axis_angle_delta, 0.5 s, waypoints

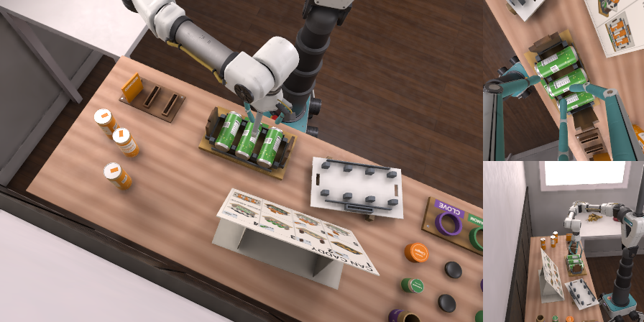R 443 -152 153, 0 0 -100, 38 -92 0, 53, tips 0 -58 200, 18 10 199, -17 10 199. Base. Camera 871 -183 991, -35 1 -94, -18 98 7

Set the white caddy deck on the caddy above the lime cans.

position: 0.3 1.3 0.6; rotation: 0.09 -0.01 1.00 2.2; gripper: 6.6; thumb: 0.0 1.6 -0.1; index: 2.0 1.1 0.0; middle: -2.0 1.2 0.0
base: 0.0 0.0 0.0
